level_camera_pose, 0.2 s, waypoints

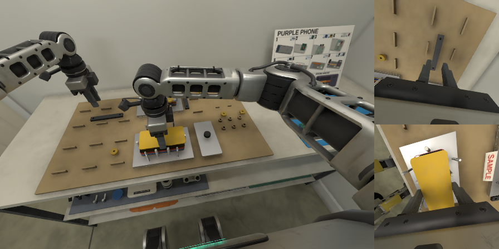R -86 390 279, 0 100 0, -17 0 99, 73. L -361 366 429, 0 100 0, -20 0 98, 27. Base. Head -10 50. Camera 475, 0 77 64, 100 0 0
R478598320500600500483500599073 L410592357500600500480500598027 B500500500 E500500

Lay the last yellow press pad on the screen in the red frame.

R477598320501600500483500598062 E501499
